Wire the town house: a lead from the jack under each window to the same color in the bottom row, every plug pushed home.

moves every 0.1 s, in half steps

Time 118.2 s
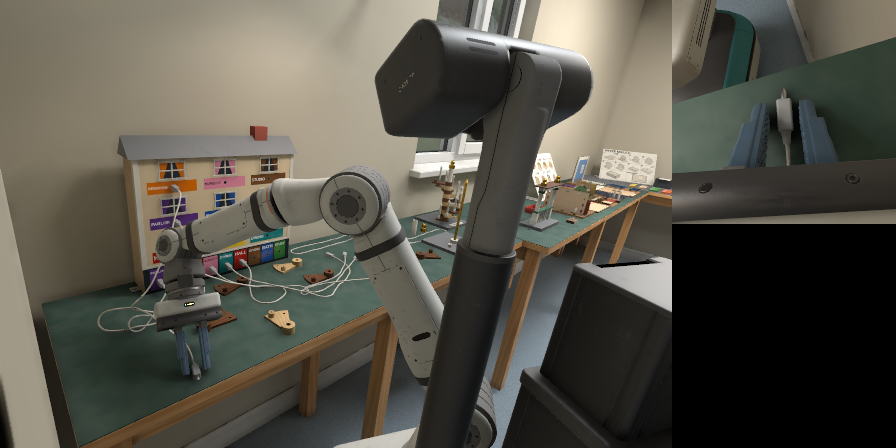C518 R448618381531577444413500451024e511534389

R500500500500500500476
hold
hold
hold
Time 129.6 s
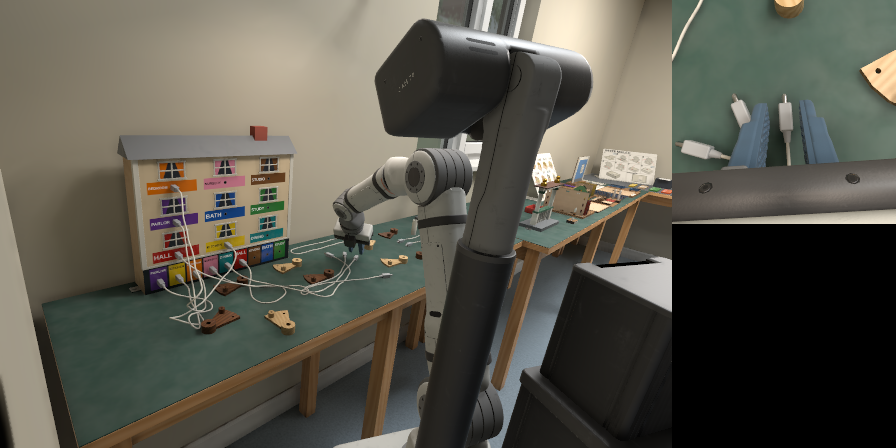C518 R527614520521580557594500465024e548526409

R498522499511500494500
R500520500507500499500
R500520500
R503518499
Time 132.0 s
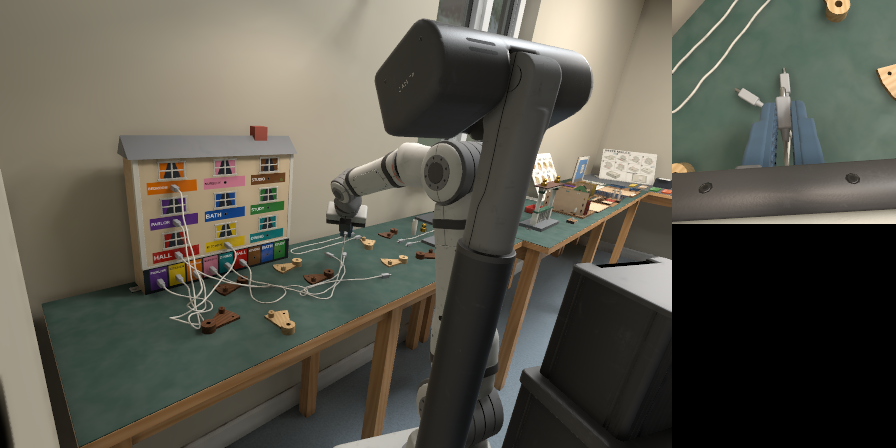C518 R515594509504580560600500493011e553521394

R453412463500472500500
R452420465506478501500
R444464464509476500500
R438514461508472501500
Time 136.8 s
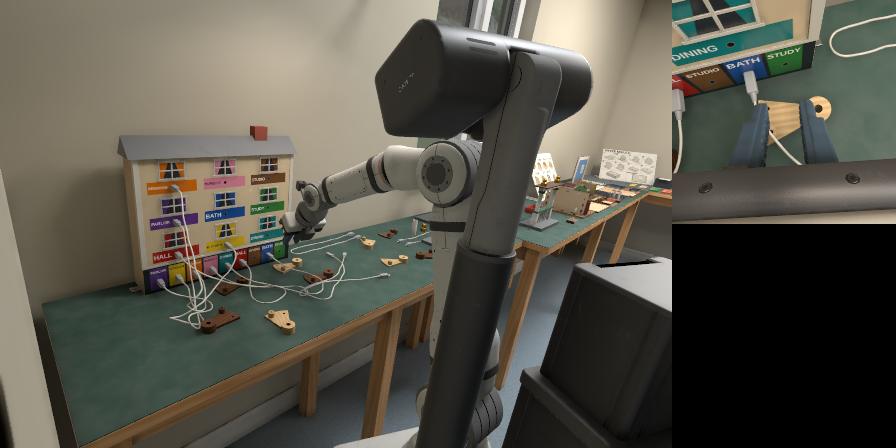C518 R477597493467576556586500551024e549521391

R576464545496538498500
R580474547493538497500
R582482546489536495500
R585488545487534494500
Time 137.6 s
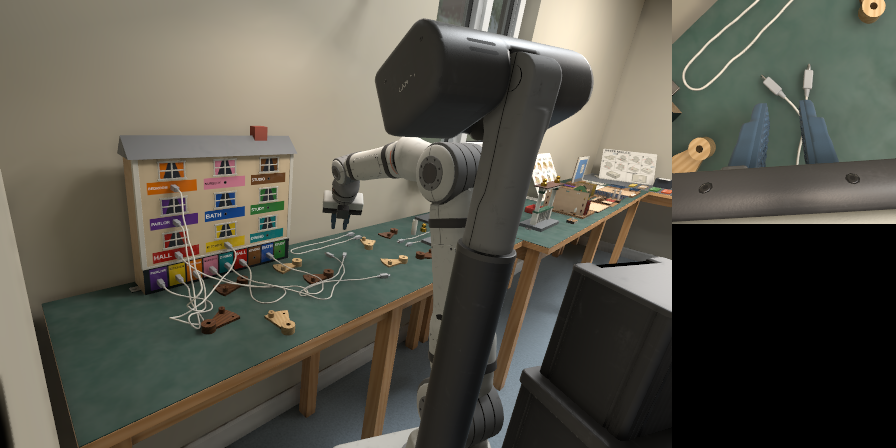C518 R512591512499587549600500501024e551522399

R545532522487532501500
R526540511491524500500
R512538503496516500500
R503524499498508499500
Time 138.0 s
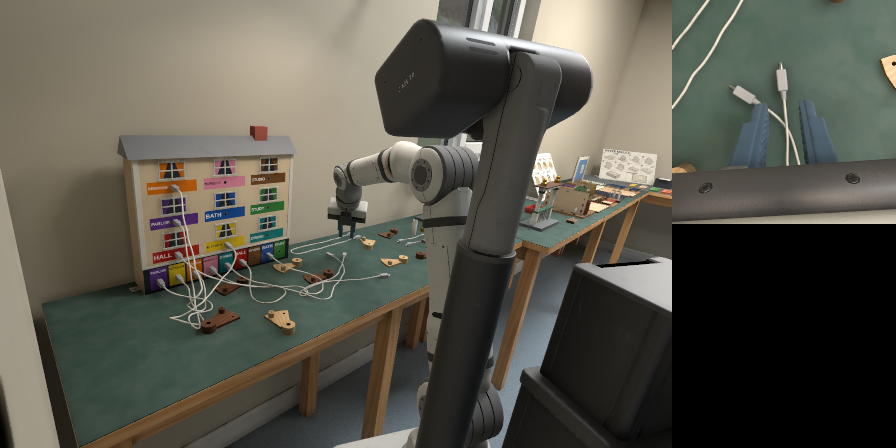C518 R517599514507590543599500485024e549524405

hold
hold
R498498499500500500500
R499500502
R500512511507500499500
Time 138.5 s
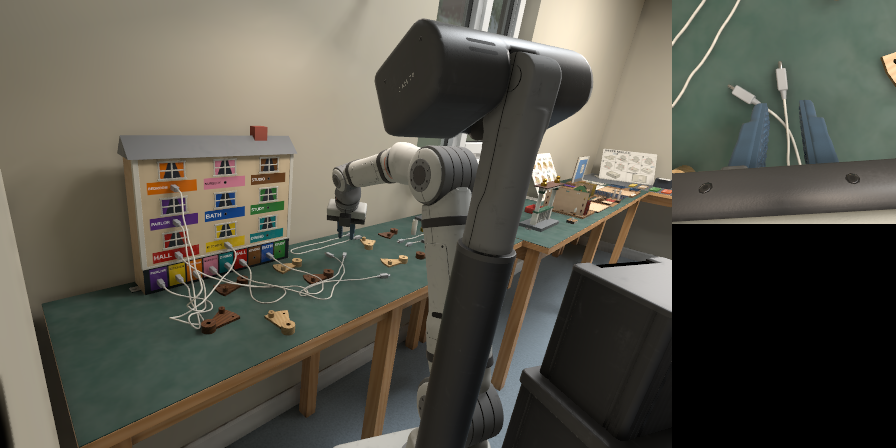C518 R516599514507590543599500484024e549525406

R502528521514498498500
R502540529521496498500
R502546534525496498500
R503548532523496497500
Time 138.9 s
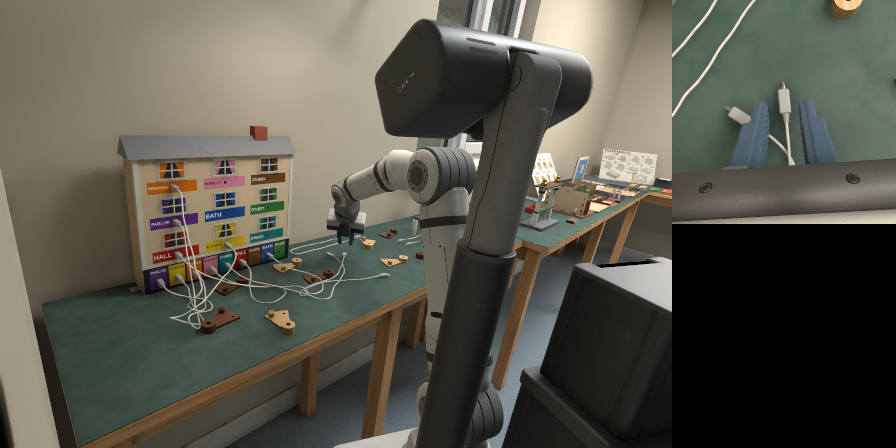C518 R517607520507583556599500486024e548526408

R501546527520496496500
R502538516512498497500
R498532505506498501500
R499528502
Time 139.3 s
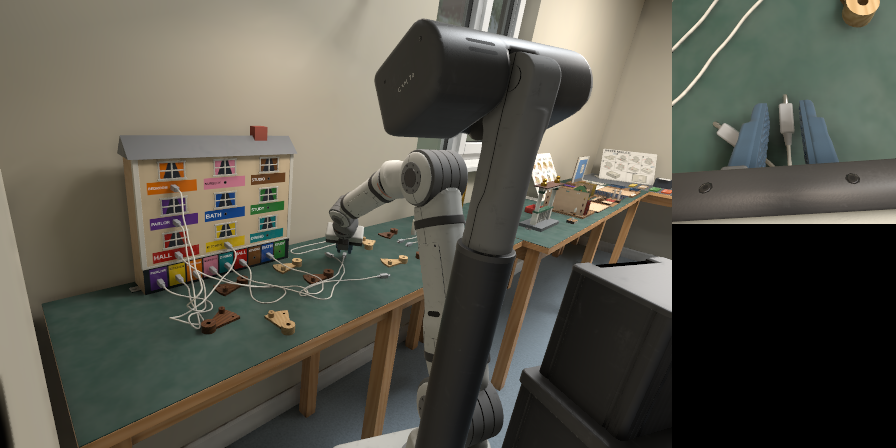C518 R517616524507577564599500488024e546527411

R500524500
R500514500
hold
hold
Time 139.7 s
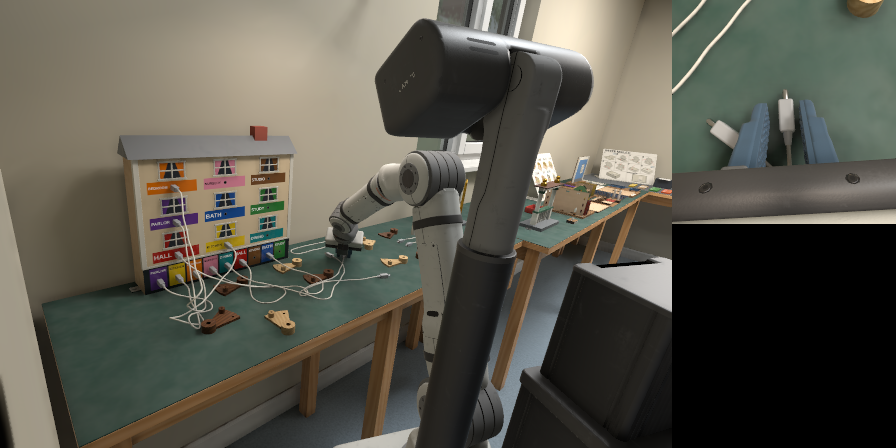C518 R517619524507577564599500489024e546528412

R500502500500500500476
hold
hold
hold
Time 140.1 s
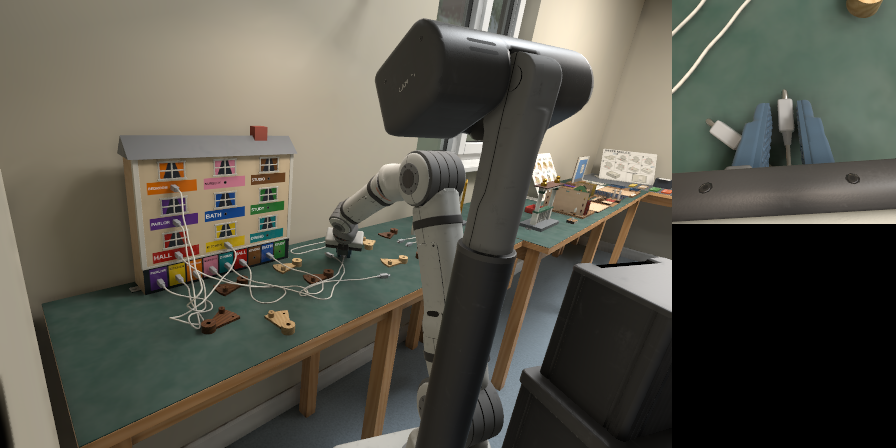C518 R517619524507576564599500489015e546528412

hold
R500502500
hold
hold
R499482493
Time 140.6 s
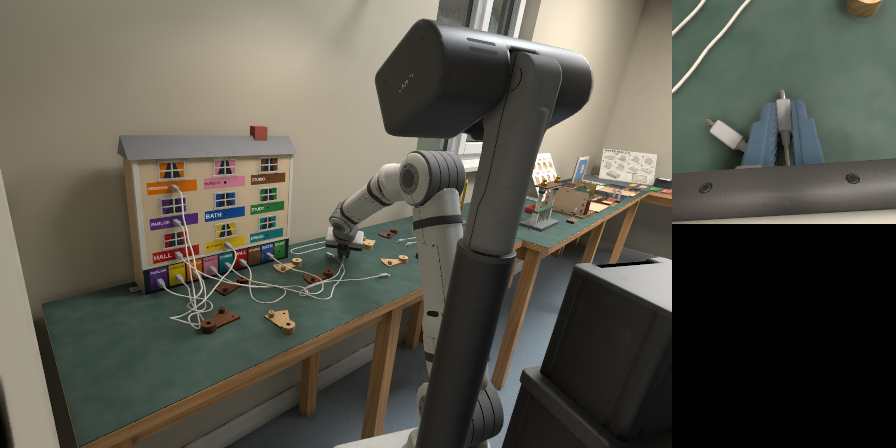C518 R517619524507576564599500489011e546528412

R499460487
R498434484500494500500
R498420486500490500500
R497404488500486500500
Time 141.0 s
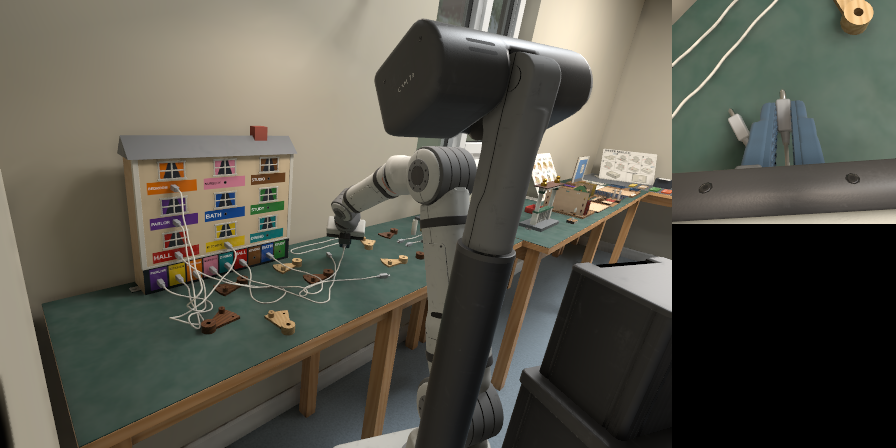C518 R517607521505576564600500493011e549525405

R496396489500482500500
R494394489500480500500
R490394484501478498500
R478398475501478498500
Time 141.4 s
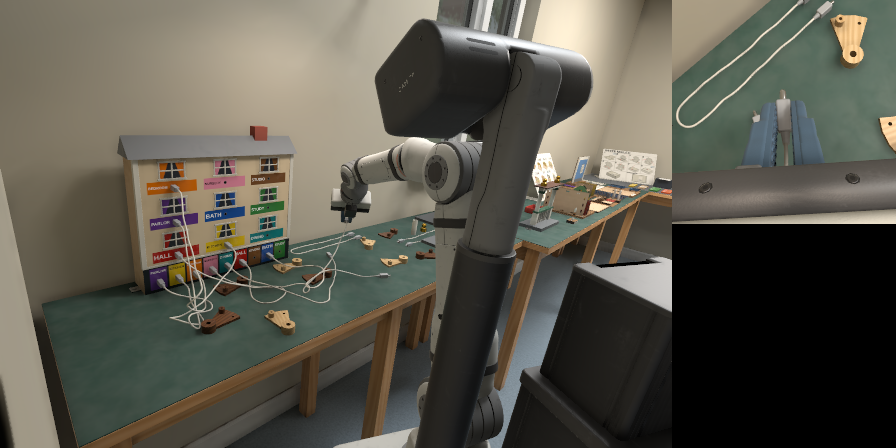C518 R515584518495576564600500507011e554521396

R465408465500476500500
R447424452500476500500
R436440443500476500500
R426456436500478500500
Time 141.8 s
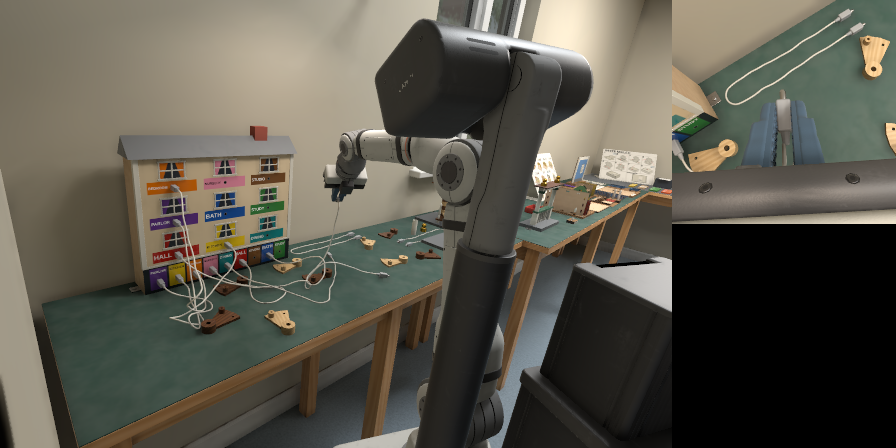C518 R505567509484576563597500525011e556520388

R421470432500480500500
R417482430500480500500
R418490428499478502500
R418498428499478502500
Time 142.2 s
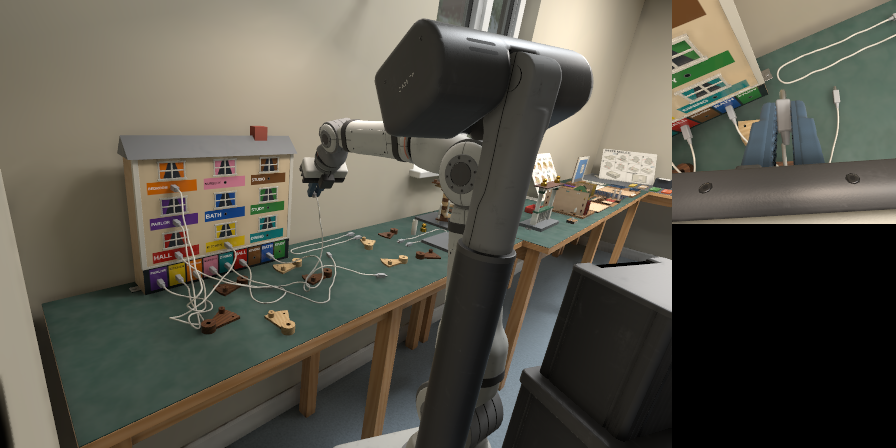C518 R487562493475576560592500539011e556519382

R416506429501480503500
R416516429502480501500
R417524430500478500500
R419528431499478502500
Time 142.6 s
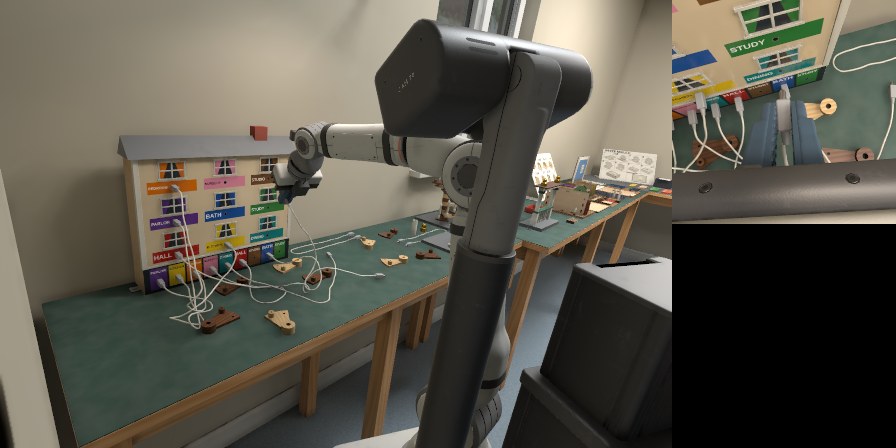C518 R469565478466575556585500553011e556518380

R420534433499480502500
R421534442500482500500
R422534458500482500500
R430528486500486500500
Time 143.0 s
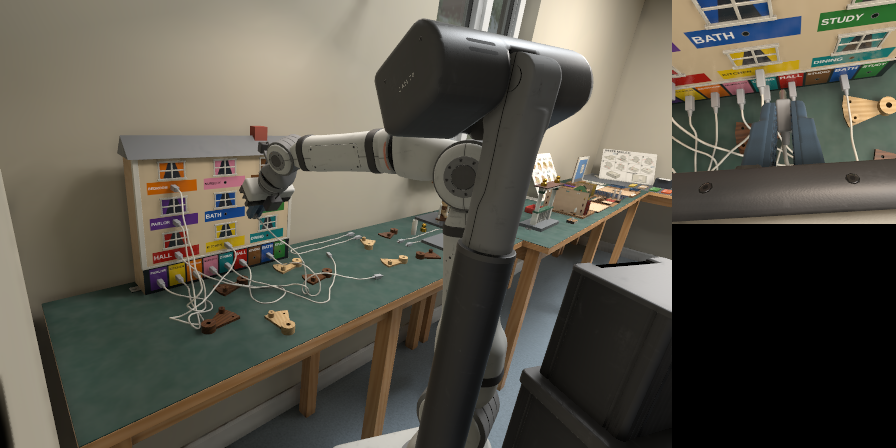C518 R452572466458575551577500564011e552519381

R441522509499492502500
R454516523
R469508525
R484504517500500500500
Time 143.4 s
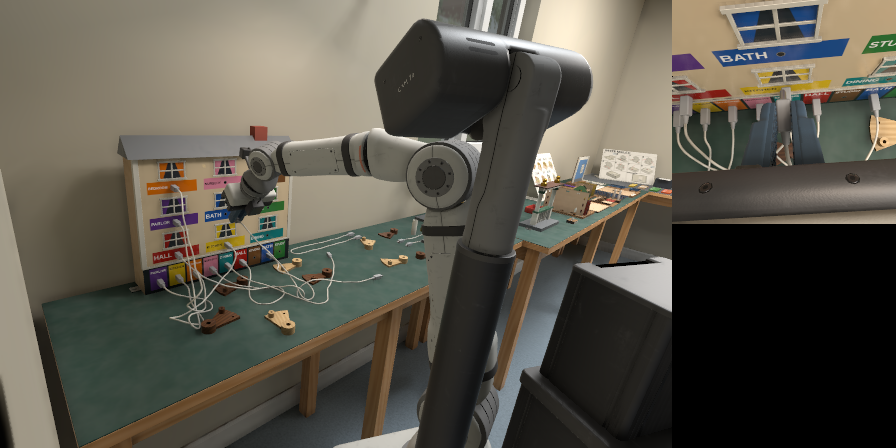C518 R442576469456575549575500567011e543521387

R497500507
R502498501
hold
R499500502
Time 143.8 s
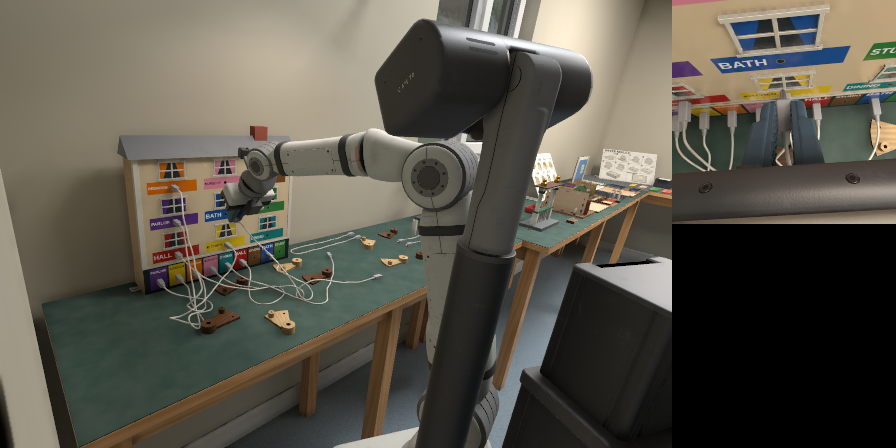C518 R441576470456575549574500567011e543521387

R491500509
R484500517
R483500519
R487498514
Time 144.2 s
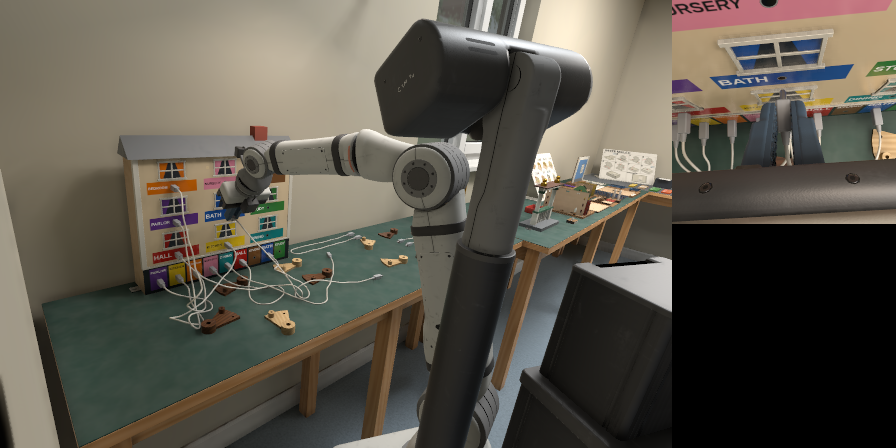C518 R438576473456575549574500567011e540522390

R488500512
R488500512
R488498512
R488498512
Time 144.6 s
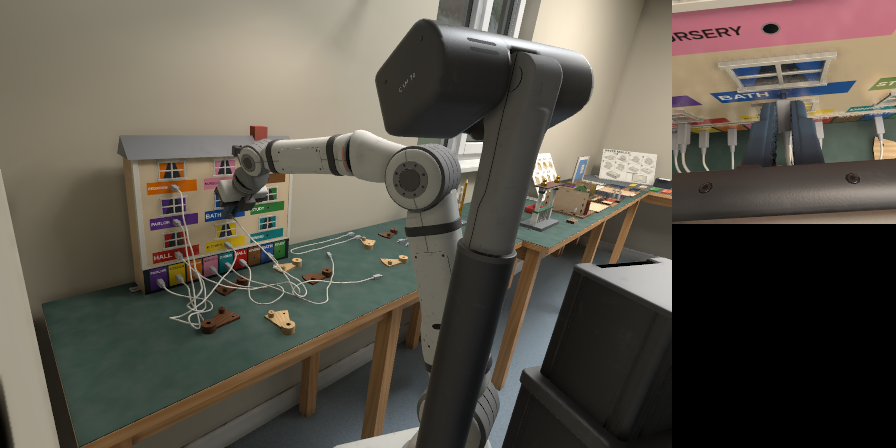C518 R436576476456576549575500567011e537523392

R487500514
R484500515
R487500514
hold
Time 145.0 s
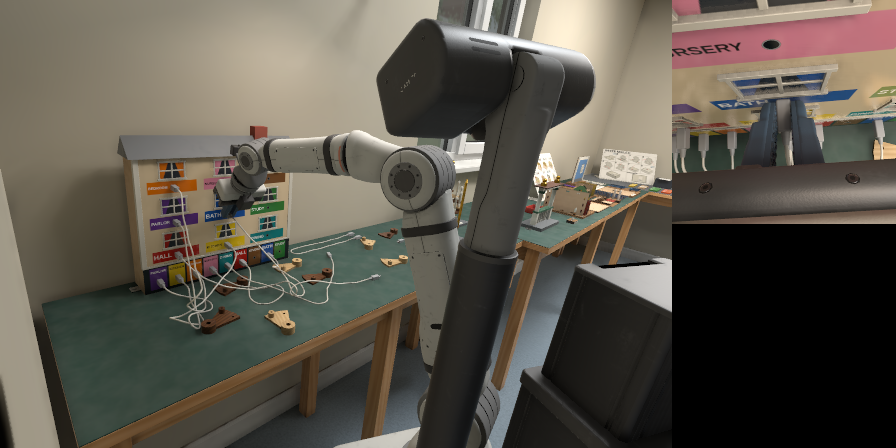C518 R435576477457576548574500567011e535524393

hold
hold
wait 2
R494498504
R497498501
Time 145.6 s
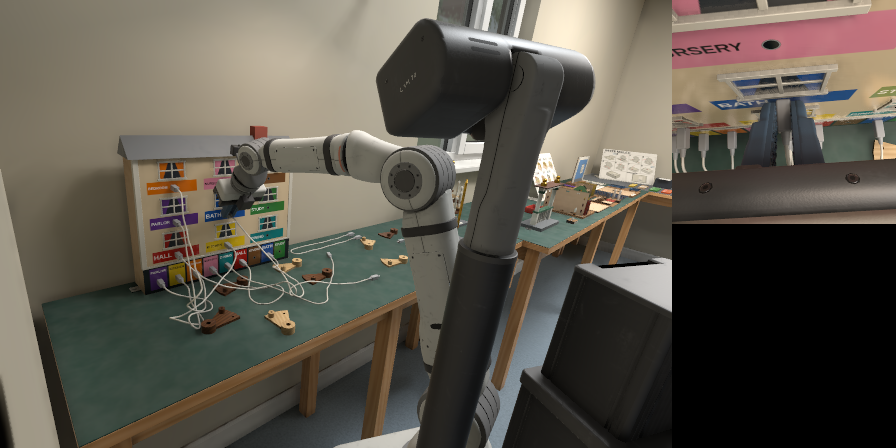C518 R435576477457576548574500567011e535524393

R498498499
R498498499504498502513
hold
hold
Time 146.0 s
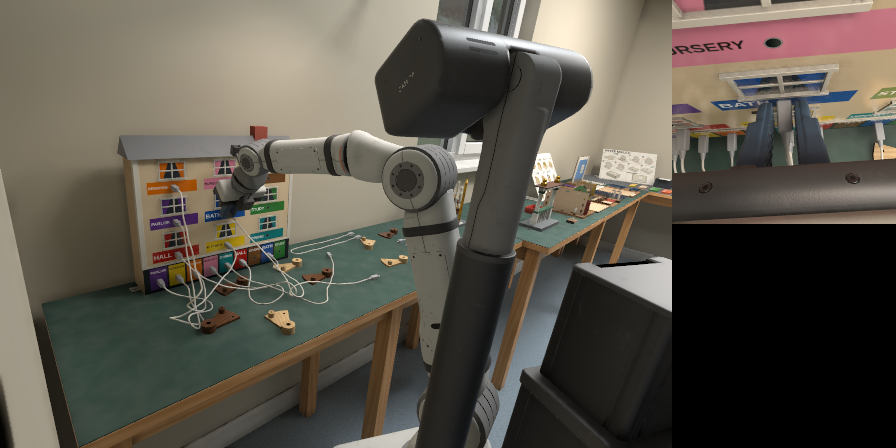C518 R435576477456575549574500567020e536524393

hold
R503496497
R512484488500502500500
R521470477498506499500
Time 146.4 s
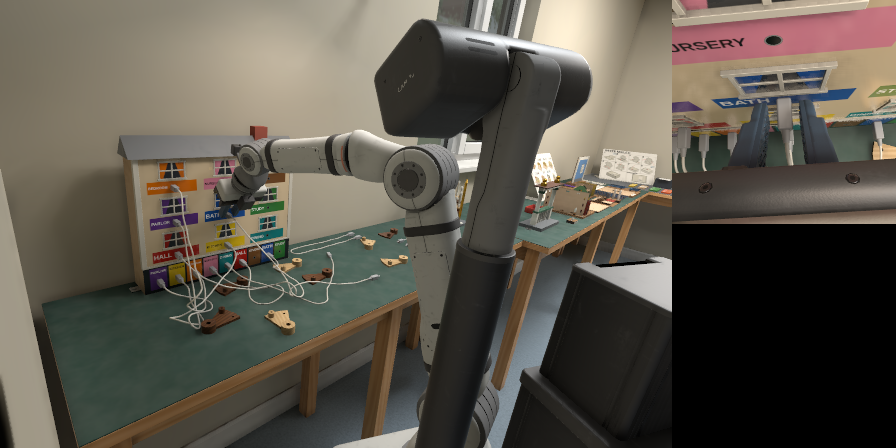C518 R436575476456575549574500567024e537523392

R533460466498516499500
R544460465496526498500
R554472472496532498500
R563488487495534498500
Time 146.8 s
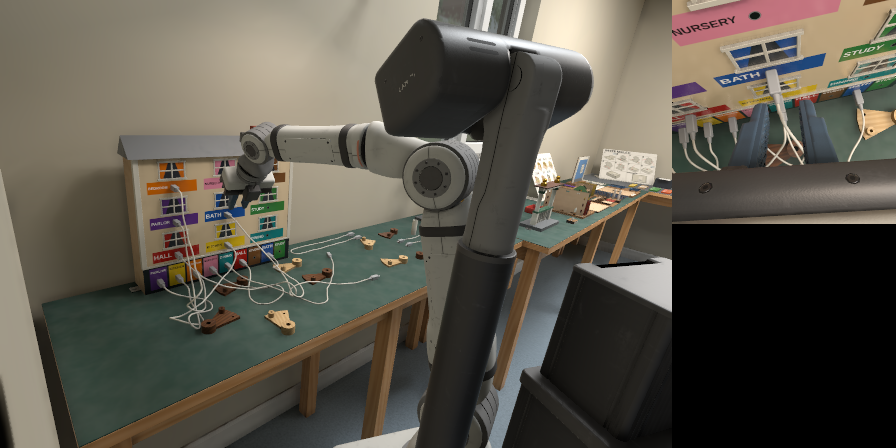C518 R445567469465576554585500553024e543521386

R570504505495536498500
R578518517495538498500
R580524523495538498500
R581526521495536498500
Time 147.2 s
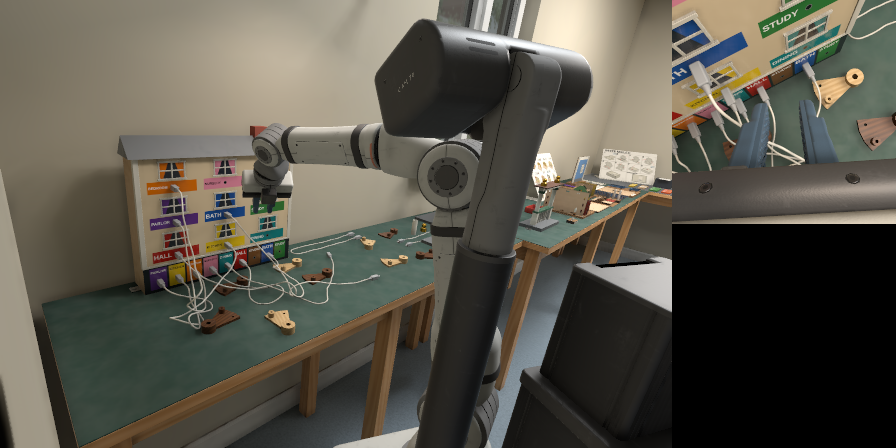C518 R461570471482579559596501528024e548520383

R581524521496536498500
R581524521496536498500
R581526521494536499500
R581526521494536499500
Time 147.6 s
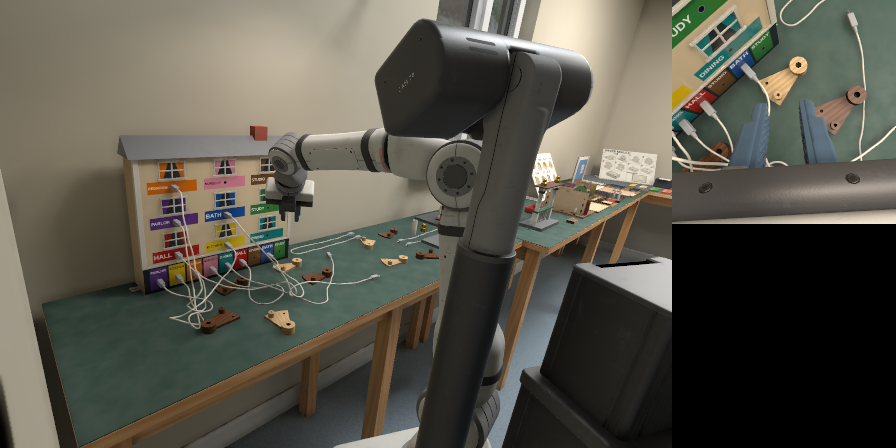C518 R479576476499581558600500502024e551519382

R581524521496536500500
R579524520496536500500
R577524519496538500500
R578524517496538500500
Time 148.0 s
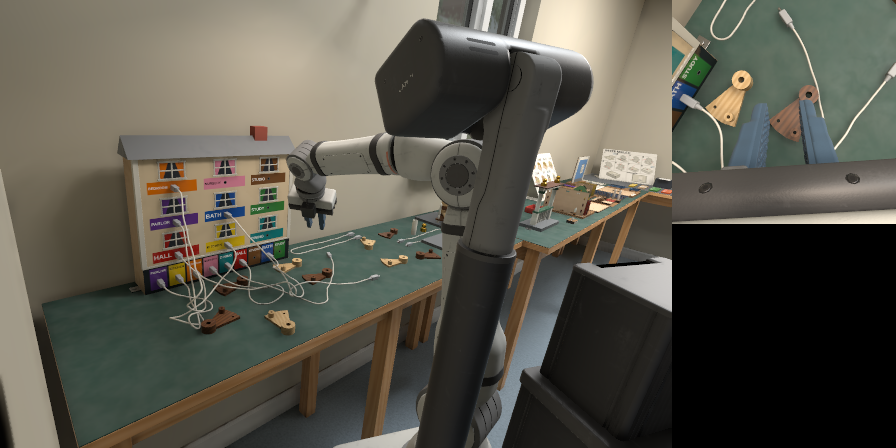C518 R496581480514583554597500474024e553519383

R580524518495536502500
R580524518495536502500
R578526517495536502500
R578526517495536502500
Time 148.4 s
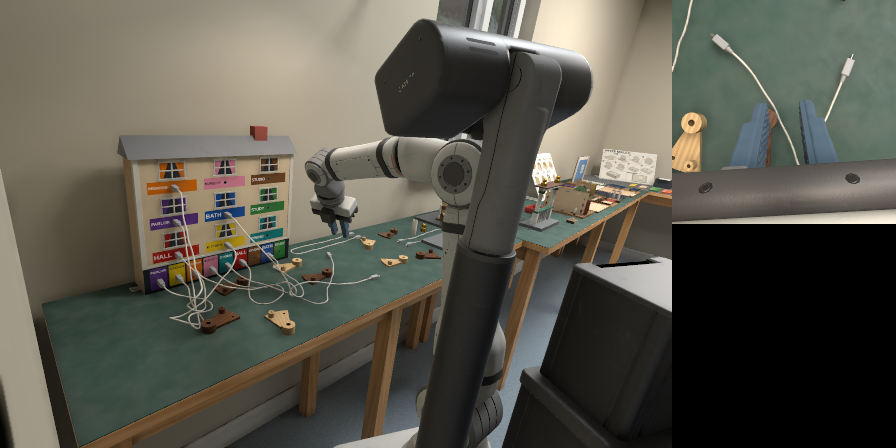C518 R513586484526586545586500449024e554519385

R580524518497536503500
R577524519497536503500
R576524517497536503500
R576524517497536503500
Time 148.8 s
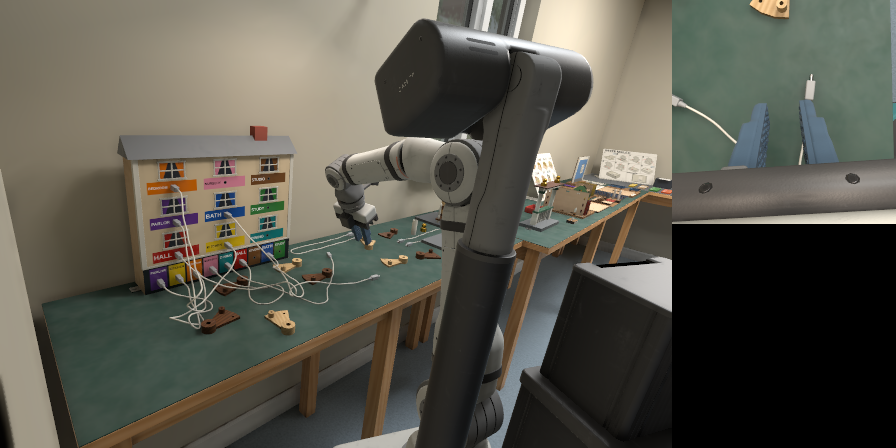C518 R530592488534588534569501428024e554520389

R570528514497536503500
R561534515497536503500
R546544510497536503500
R531548505498532504500
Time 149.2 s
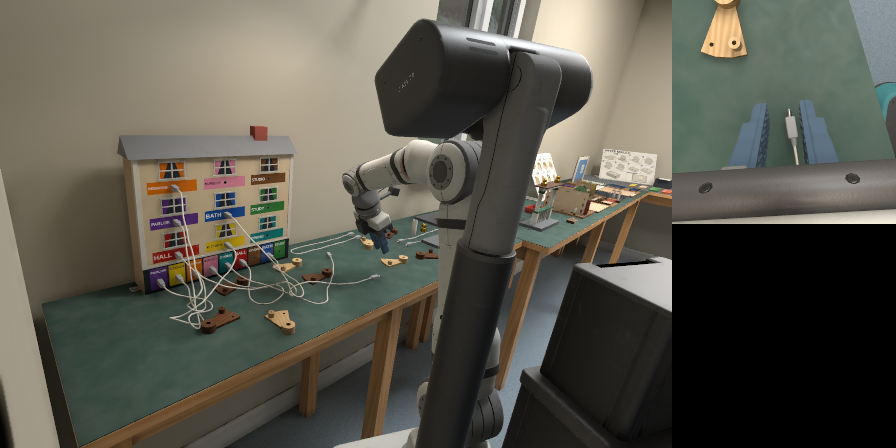C518 R543599491540589521547500412024e554521396

R515544500499524502500
R507534499499516502500
R500518500499508502500
hold
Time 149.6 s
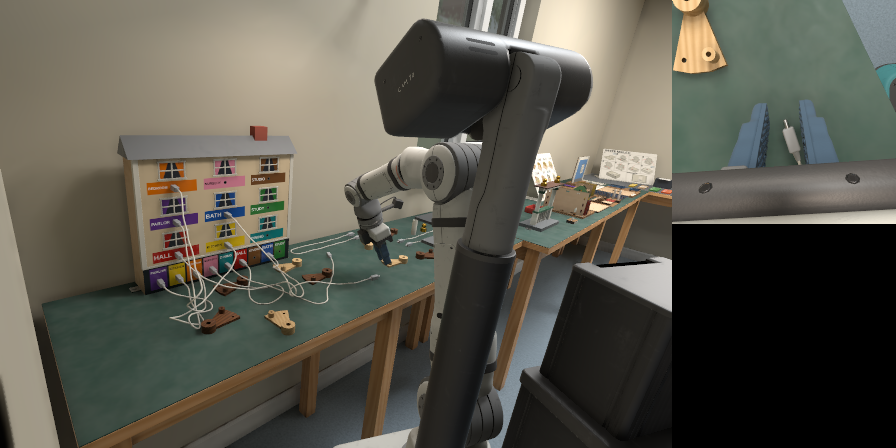C518 R545607491541590515535500406024e553522400

hold
hold
R497504497502496496500
R494508495504492491500
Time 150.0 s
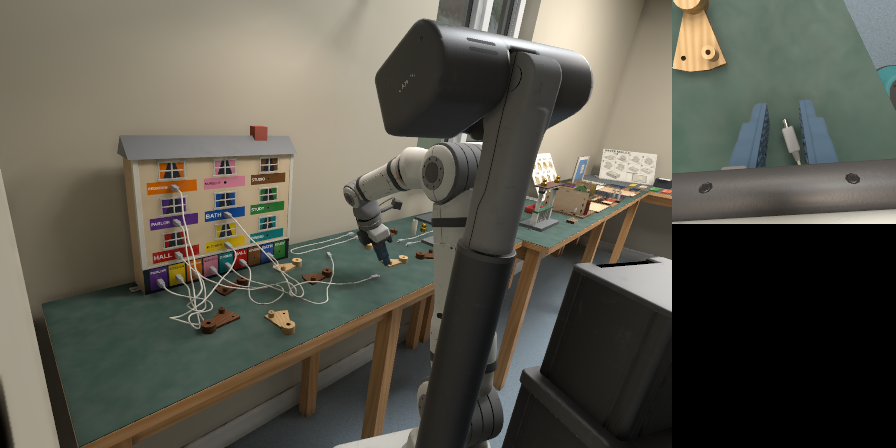C518 R545607491542589516537500407024e553522400

R487512494506486487500
R484514493507482484500
R482516492511480481500
R482518492511480481500
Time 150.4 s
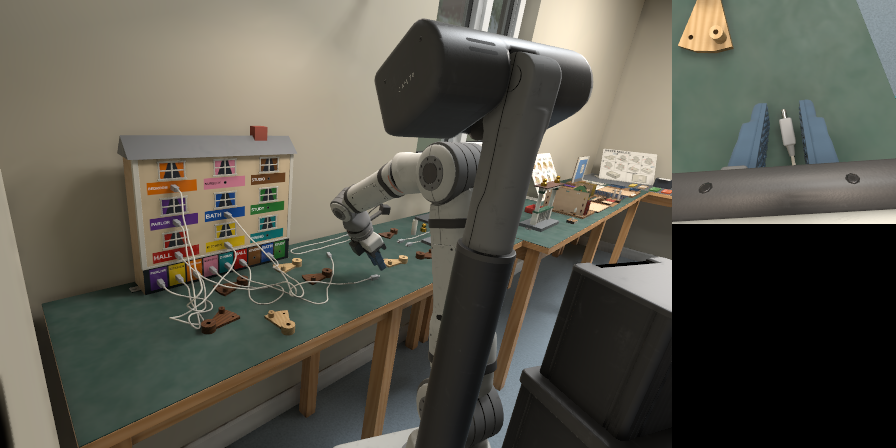C518 R541611489550582528549500413024e551522398

R484520493508482486500
R487520494507486490500
R493522497
R498526499502498496500
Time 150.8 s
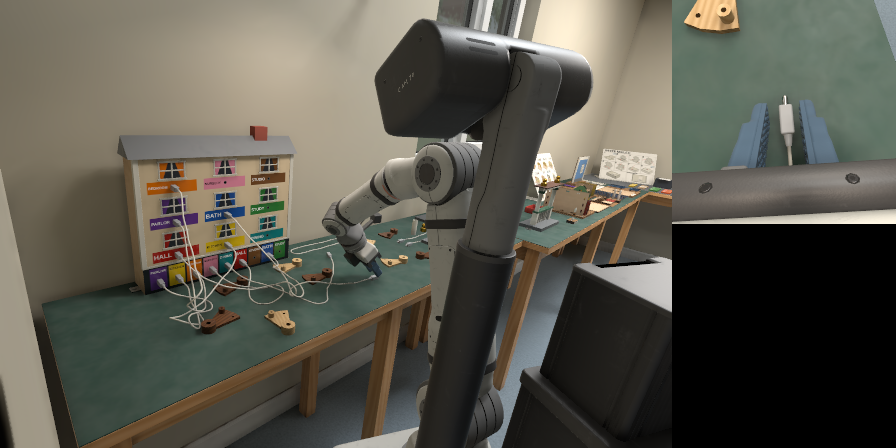C518 R539615488553577536556500417024e549522397

R500526500
R500522500
R500512500
R501504498
R501504498499500502476
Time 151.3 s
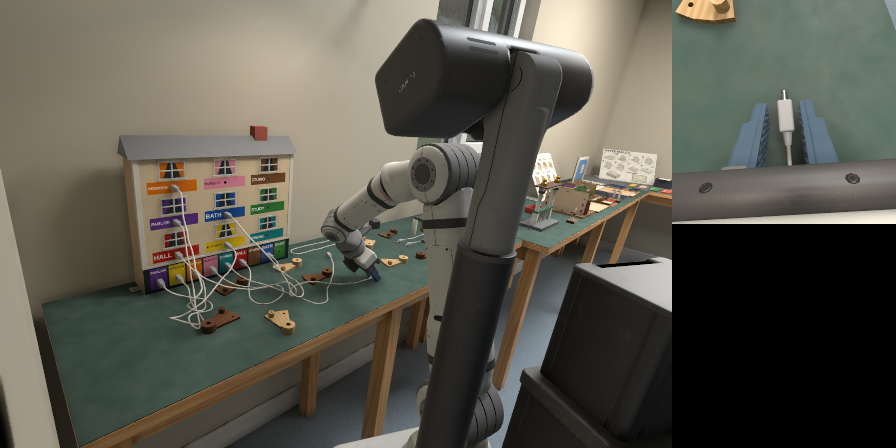C518 R539619488553576536556500417024e548523399

hold
hold
R498504504500500500500
R498504504
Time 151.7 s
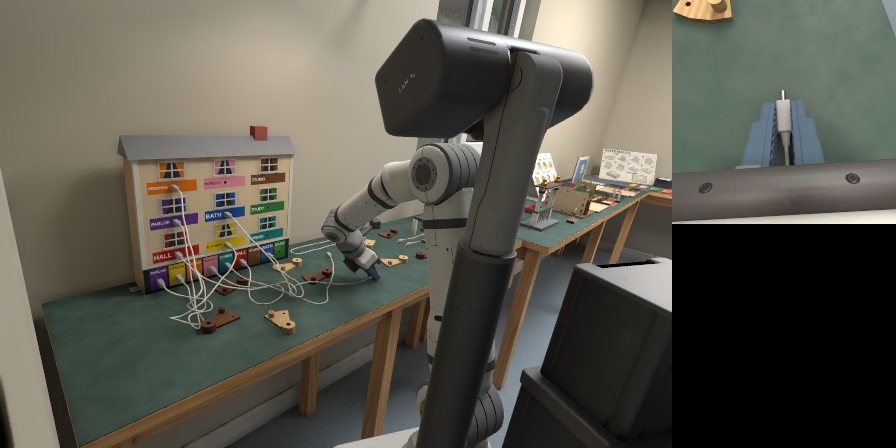C518 R539619488554576536556500417011e548523399

hold
hold
hold
R493484497
R487460494500496500500
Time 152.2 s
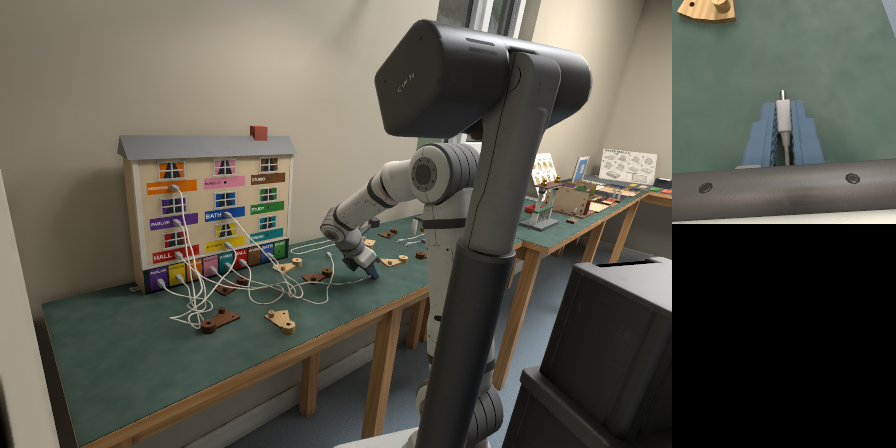C518 R538617487553577536556500417011e548523399

R484434493500486500500
R483422494500476500500
R481412494500470500500
R480408495500464500500
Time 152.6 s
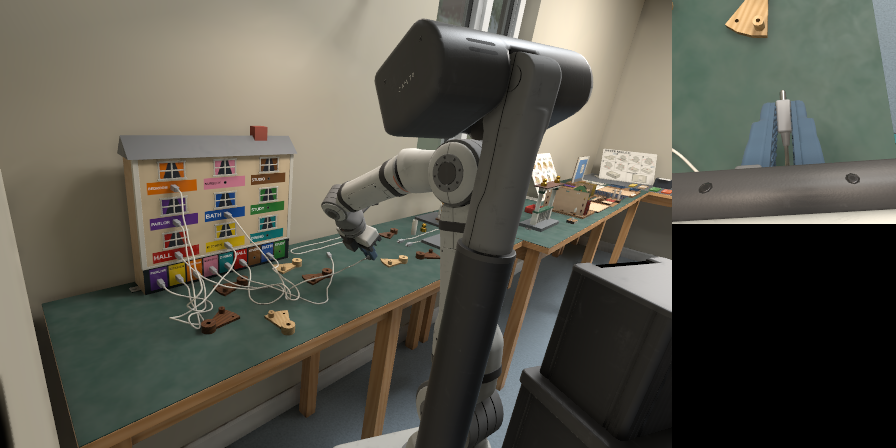C518 R534599486545577545571500429011e553520388

R477406496500462500500
R474408495501462498500
R466414489501462498500
R456418485503462499500
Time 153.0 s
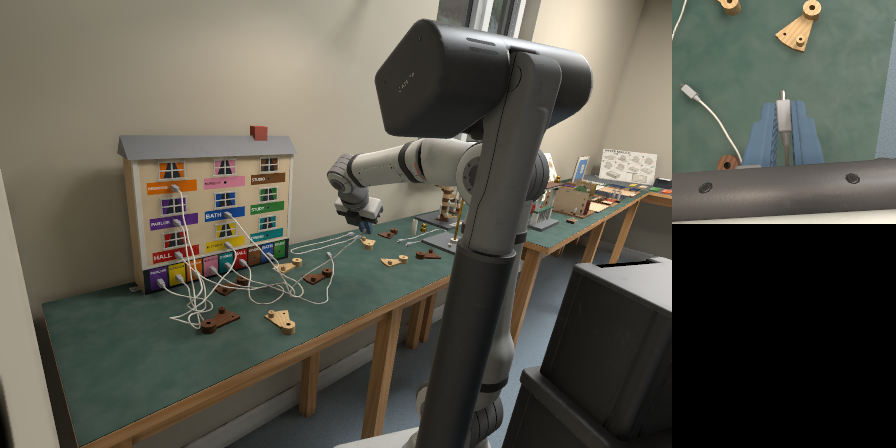C518 R527580485531576557588500453011e561518377

R445424482503462499500
R434430477503464499500
R425436473503464499500
R419438470504462500500
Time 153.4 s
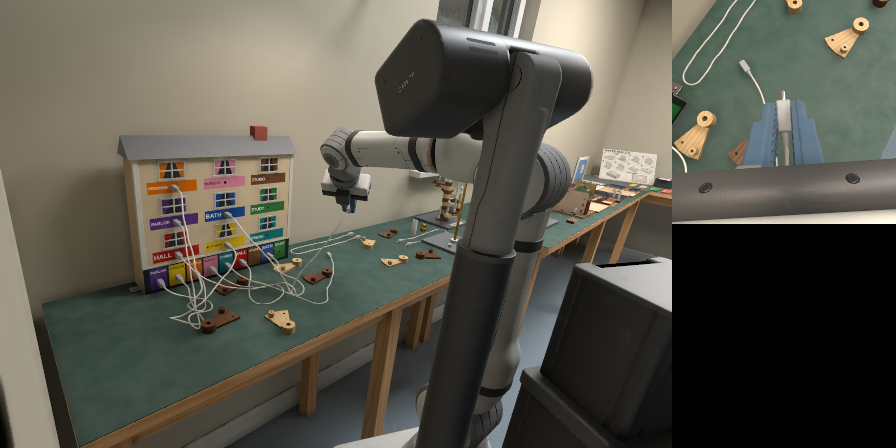C518 R513565479514575565598500479011e565518371

R415444470504462500500
R413452470502462501500
R412462471502462501500
R414468472502462501500
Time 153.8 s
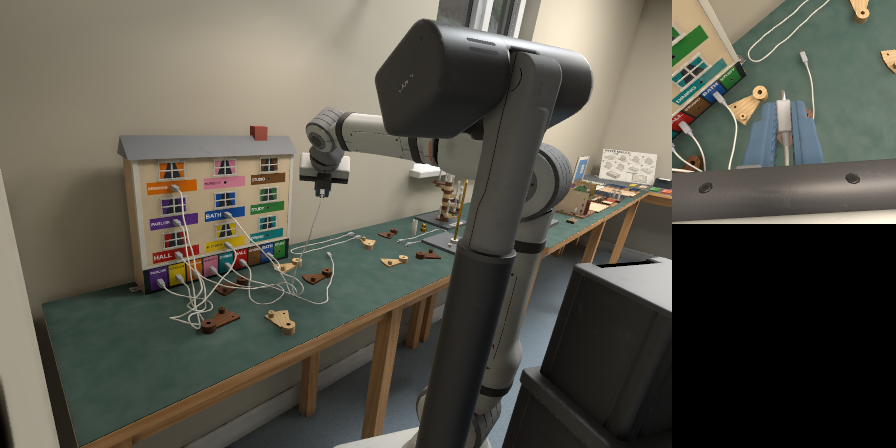C518 R494555473495573568600500507011e566518370

R413476474500460500500
R410482475497460501500
R410490475497462501500
R412496476498462499500
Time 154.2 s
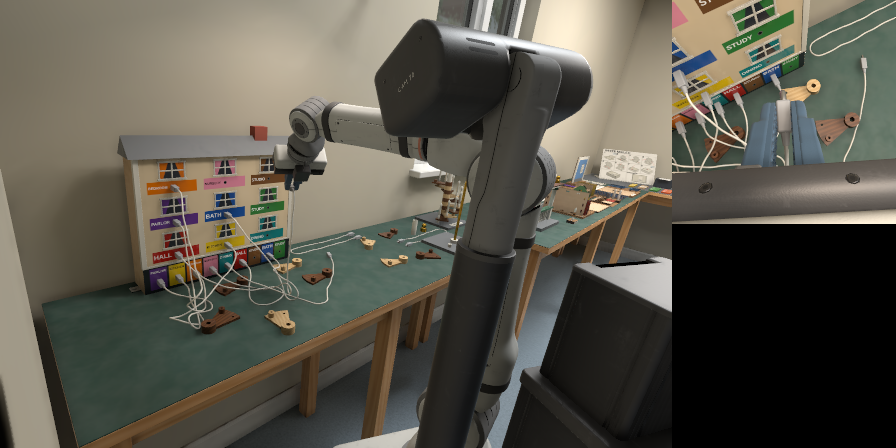C518 R474552467476574563594500535011e563518373

R411500478498462499500
R411504479498462499500
R410504486498464499500
R410504495498468499500
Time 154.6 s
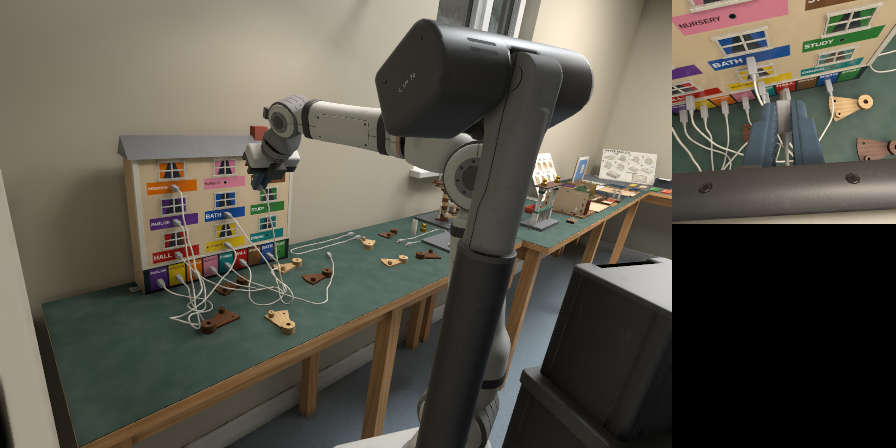C518 R455552463461575553581500559011e555518378

R423510511498476499500
R438510525500486500500
R456508530499494502500
R467508529
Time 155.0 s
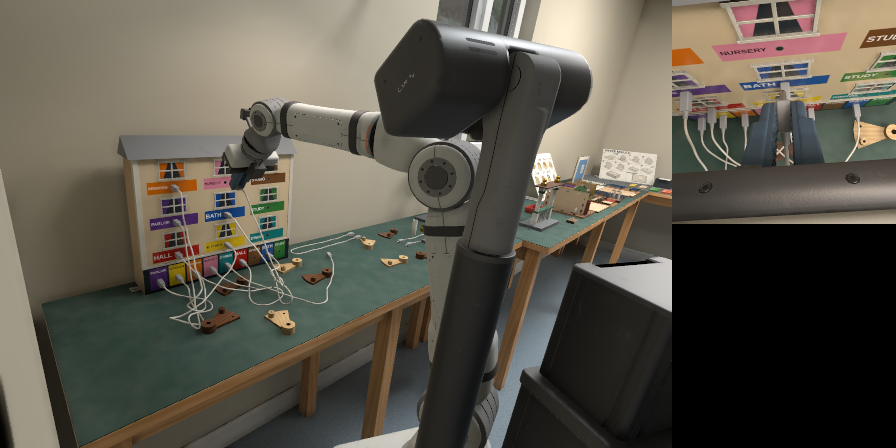C518 R442555468456576549575500567011e545521386

R484504517500498500500
R495502506
hold
hold
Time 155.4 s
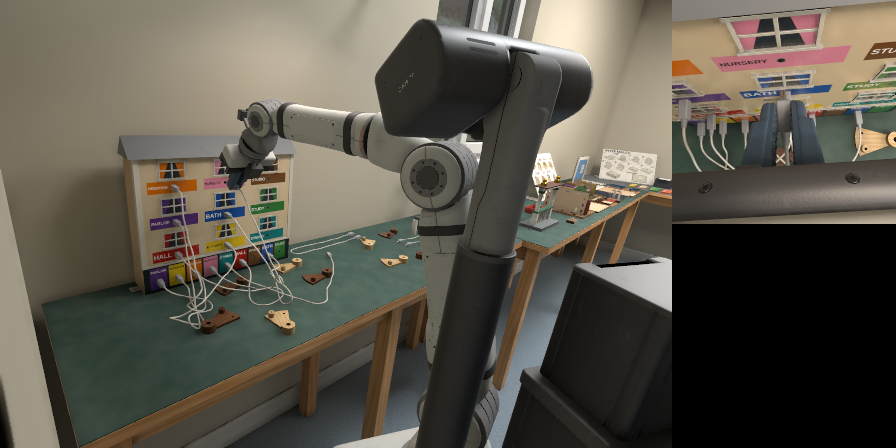C518 R441555470456576548574500567011e542521388

R492500507
R485498518
R482500520
R486500516
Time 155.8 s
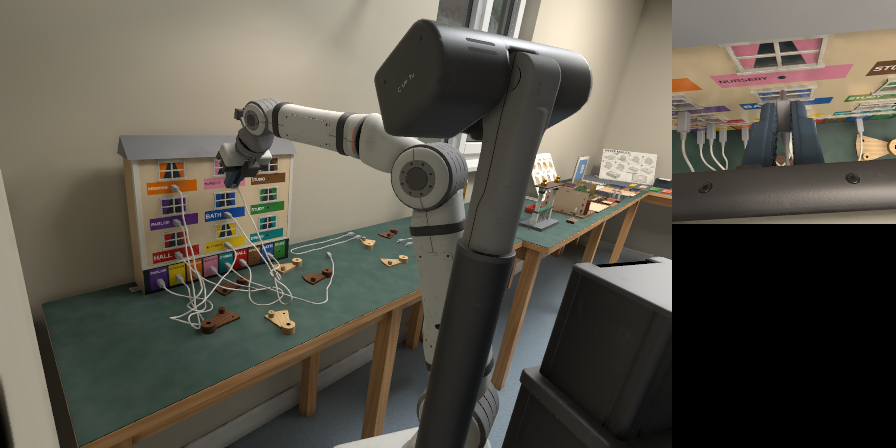C518 R438555473456576548574500567011e539523390

R488500512
R488498512
R490498513
R490500513
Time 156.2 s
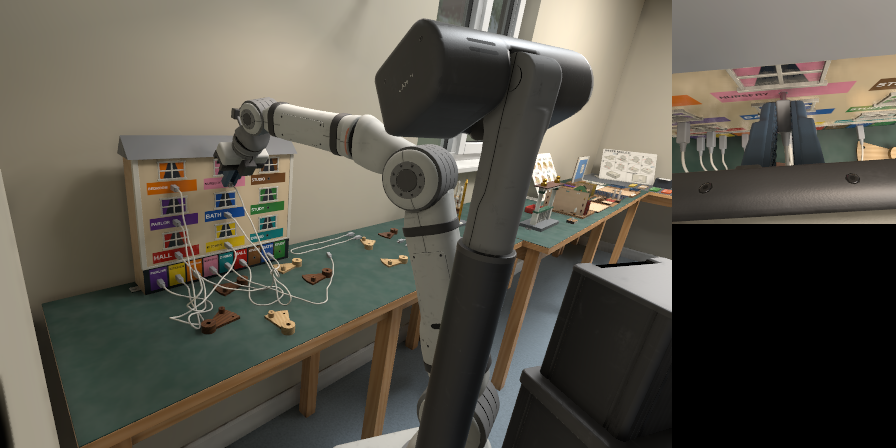C518 R436555476457576548574500567011e536524392

R487500514
R484500515
R486500516503500503500
hold
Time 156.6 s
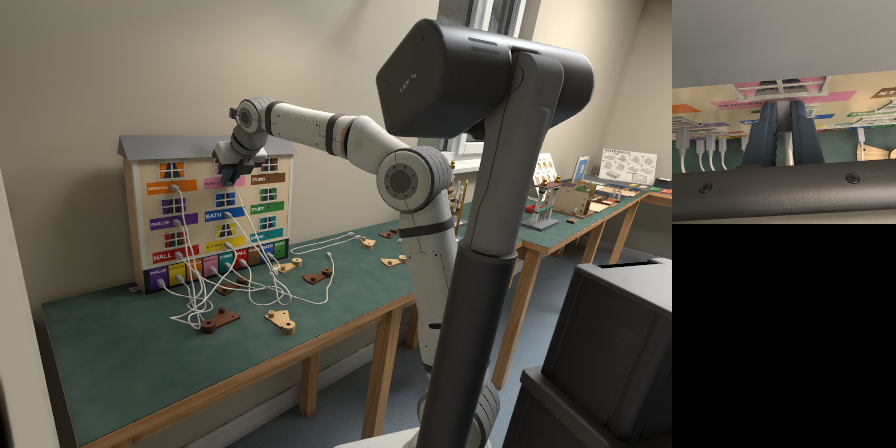C518 R435555477457577547574500567011e534525394

hold
hold
R489500510
R488500512
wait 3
R493498506
R497498501
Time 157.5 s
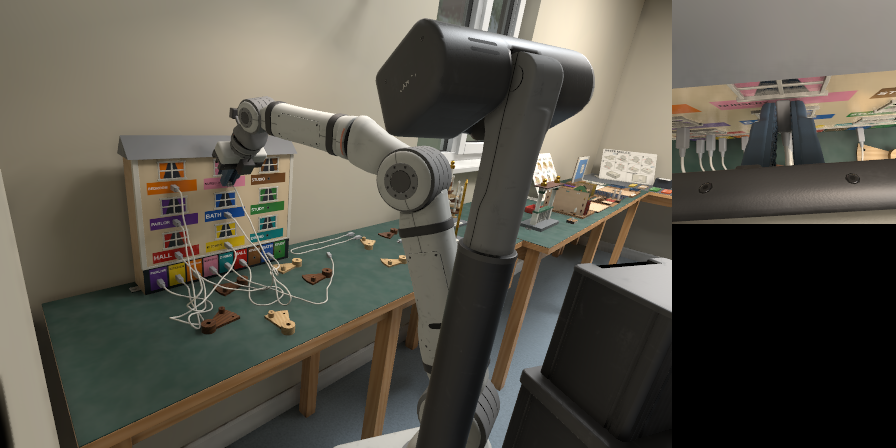C518 R435555477457577547574500567011e534525394

R500498500
R500498500501500503513
hold
R500498500502502501500
